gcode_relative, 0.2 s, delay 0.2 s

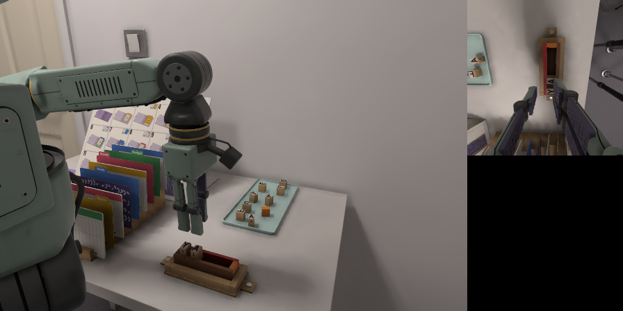R 509 -24 109, 5 0 -100, -100 -2 -5, 27. Base. Camera 116 -279 387, 86 40 -33, 42 -91 0

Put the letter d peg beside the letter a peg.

G91 G1 X36.2 Y-4.1 Z7.2 A1.3 B-7.9 C-8.0 S26.7
